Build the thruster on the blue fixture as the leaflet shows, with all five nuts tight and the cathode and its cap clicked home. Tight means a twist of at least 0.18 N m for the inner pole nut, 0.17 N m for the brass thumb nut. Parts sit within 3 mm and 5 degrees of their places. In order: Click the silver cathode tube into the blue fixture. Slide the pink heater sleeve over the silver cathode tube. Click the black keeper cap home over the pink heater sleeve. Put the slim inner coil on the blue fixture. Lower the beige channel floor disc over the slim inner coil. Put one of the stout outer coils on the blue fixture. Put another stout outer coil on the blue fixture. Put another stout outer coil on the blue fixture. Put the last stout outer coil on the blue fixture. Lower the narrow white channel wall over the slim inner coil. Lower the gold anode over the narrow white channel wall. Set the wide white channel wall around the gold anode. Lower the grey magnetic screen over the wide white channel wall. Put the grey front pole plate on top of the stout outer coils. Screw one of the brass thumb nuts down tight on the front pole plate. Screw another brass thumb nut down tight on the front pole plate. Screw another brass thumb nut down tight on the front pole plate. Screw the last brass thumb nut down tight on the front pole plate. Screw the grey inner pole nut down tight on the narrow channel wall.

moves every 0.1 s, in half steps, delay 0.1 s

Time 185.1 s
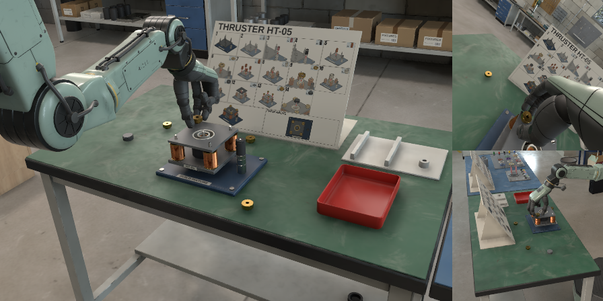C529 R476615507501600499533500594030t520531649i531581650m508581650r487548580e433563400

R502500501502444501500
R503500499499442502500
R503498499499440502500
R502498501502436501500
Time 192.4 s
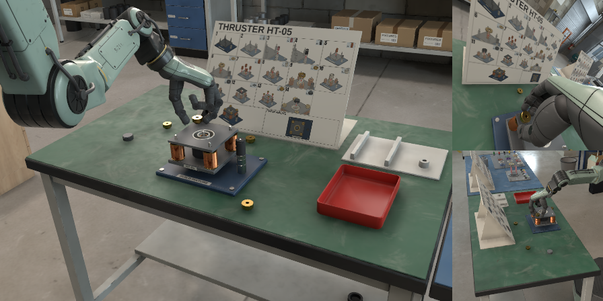C529 R476615507500600499592500539029t520532648i531580650m508580650r487548580e431561408

R500498500502436501500
R502500501503438499500
R501500498503440499500
R501498498502444501500
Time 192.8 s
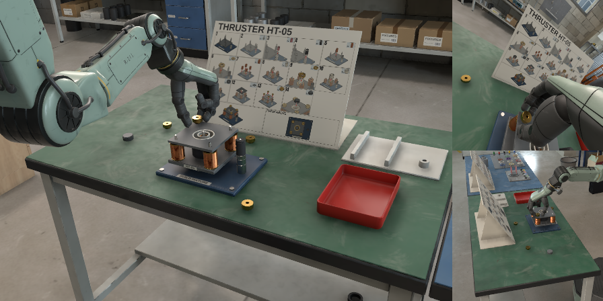C529 R476615507500600499565500576029t520532648i531580650m508580650r487548580e431563401

R503498499502446501500
R502498501502446501500
R502498501502444501500
R502498501502444501500
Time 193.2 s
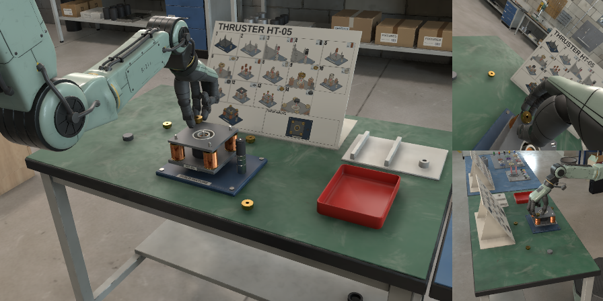C529 R476615507500600499527500596029t520532648i531580650m508580650r487548580e434563400

R503500499502446501500
R503500499500442500500
R503500499499438502500
R502500501499436502500
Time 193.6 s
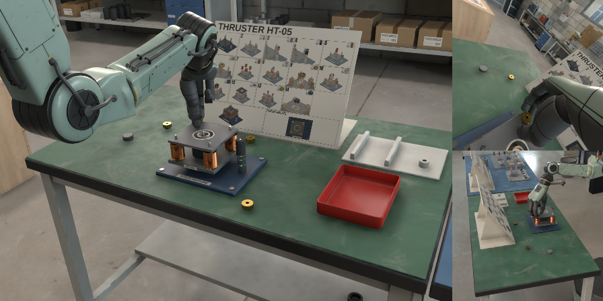C529 R476615507501600500483500599029t520532648i531580650m508580650r487548580e440561406

R502500501499432502500
R502500501499426502500
R502500501499422502500
R503498502499418502500
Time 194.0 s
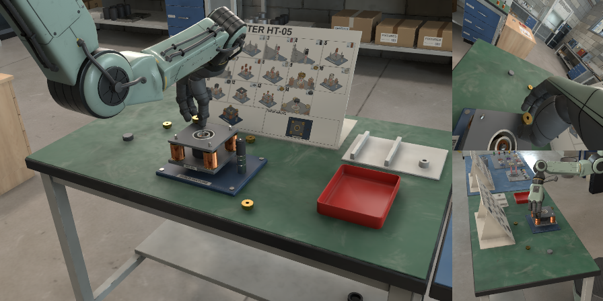C529 R476615507500600500433500574029t520532648i531580650m508580650r487548580e450555418

R502498501497418501500
R502498501498420499500
R500498500499438502500
R500498500497472501500
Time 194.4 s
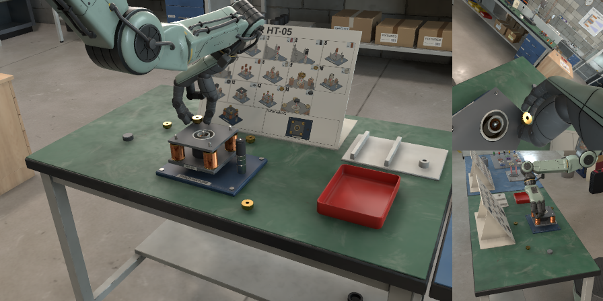C529 R477615507500600501404500527029t520532648i531580650m508580650r487548580e460544434

R498498499498494499500
hold
hold
R502502501t500503500i500495500m500497500
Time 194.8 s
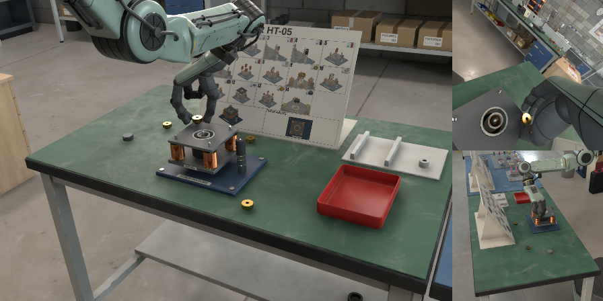C529 R476615507500600500403500524029t520532648i531580650m508580650r487548580e460544435

R502502501500508500500t500506500i500494500m500495500
R500500500500536500500t500509500i500494499
R499500497500566500500t500503500i500494499m500495500
R498500496500580500500t500499500i500499500m500499500
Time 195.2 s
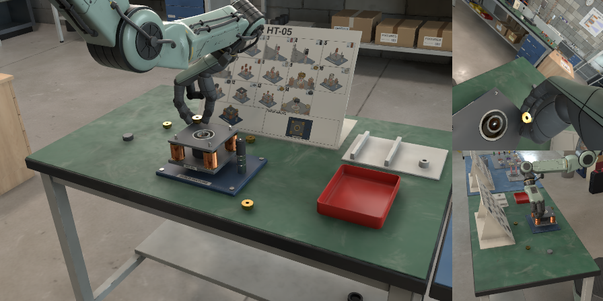C529 R477615508500600500413500549019t519537649i531574650m508576650r487548580e456549427

R498500496500584500500t501505498i499497499m499497498r500500499
R499500497502582501500t502513496i499495498m499493496r500500496
R500500500503578499500t502516495i498492497m499491496
R500500500501574498500m500490497r500500496
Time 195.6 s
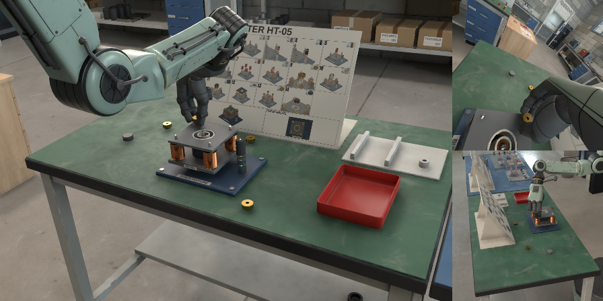C529 R476615507500600499457501590015t520540648i531572649m508577649r487548576e445559412

R500498500501570498500r500500497
R500498500503566499500t500513496r500500497
R501500498503560499500r500501497
R501498498501558498500r500501497
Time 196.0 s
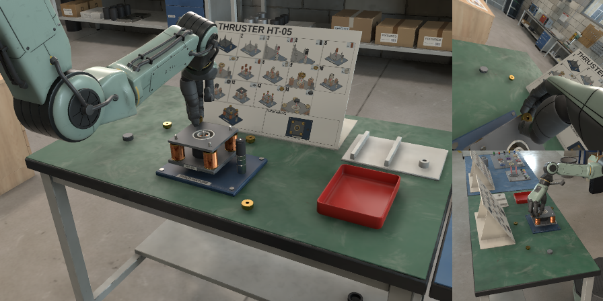C529 R476615507499600500506500600015t520540647i530572649m508577650r487549573e436562402

R501498498499556497500
R501500498500554500500m499490496r500501497
R501500498500554500500
R502498497498556499500
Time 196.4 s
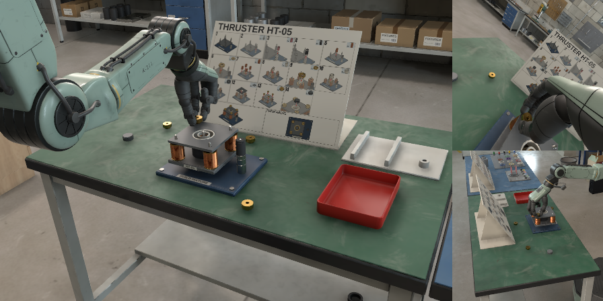C529 R475615508499600500546500589015t520540647i530572649m508577650r487550569e432563400

R502498497498556499500r500501498
R502500497499556497500
R502500497498558499500
R500500496498560499500t499512496i499493498r500501500
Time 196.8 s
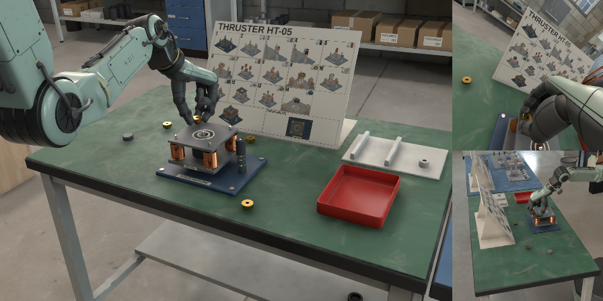C529 R476615508500600501579500561015t521540647i530572649m508577650r487551567e431563403

R500500496498564499500
R500500496497570501500
R500500496497574501500
R500500496497576501500
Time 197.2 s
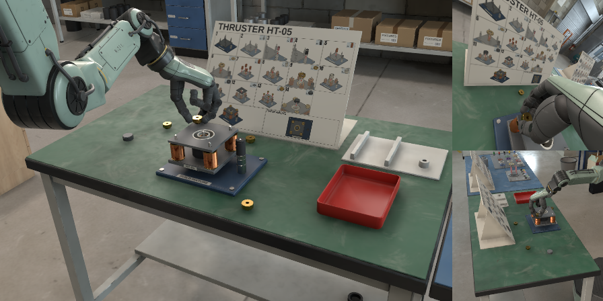C529 R476615509500600501599500513015t520540647i531572649m508577650r486552568e431560414

R500500496497580501500
R500500496497584501500t498512496
R499500495496584502500
R499500495496584502500
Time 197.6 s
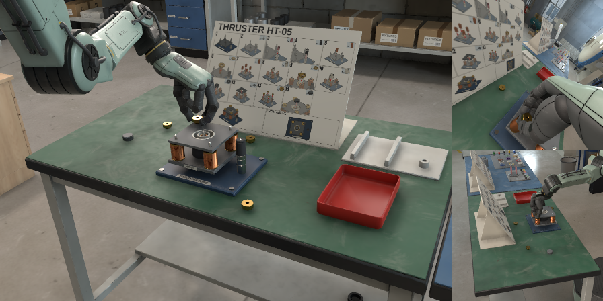C529 R476615509501600502584501446015t520540647i531571649m508576650r486552568e433551433

R499500495496580502500
R497500494496574502500
R497500494496566502500
R496500495496558502500
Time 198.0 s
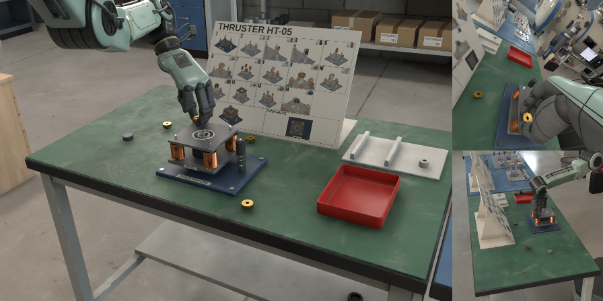C529 R477615509501600501550500413015t520539647i531571649m508576650r486552568e439538451

R496500495498552503500
R496500495500548504500
R493498496498530503500
hold
